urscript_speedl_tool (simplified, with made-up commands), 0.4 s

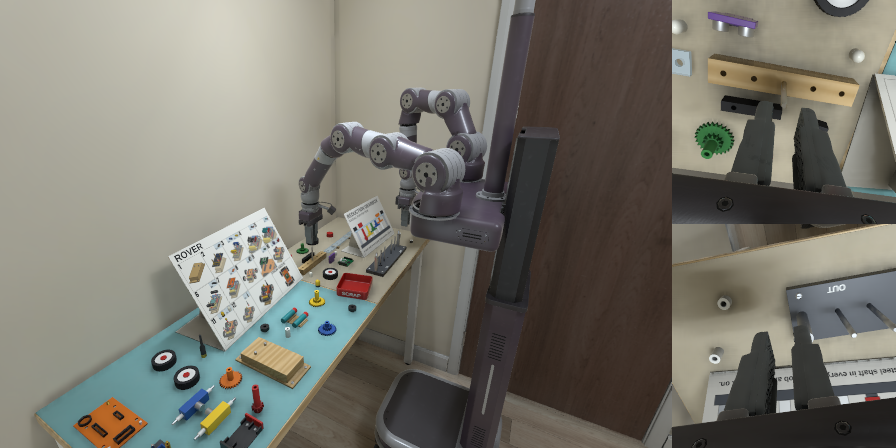R 294 559 1370, 0 100 0, -49 0 -87, 18. L -102 566 1223, 0 100 0, -50 0 -87, 20. Base. Camera 684, 0 38 92, 100 1 0

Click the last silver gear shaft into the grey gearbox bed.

right: speedl(in_tool([0.000, 0.000, 0.000, 0.00, 0.00, 0.00]), a=5)
right: rq_move(207)
left: speedl(in_tool([-0.005, -0.001, 0.097, 0.00, 0.00, 0.00]), a=5)
left: rq_move(202)
set_base([0.000, 0.000, 0.000])
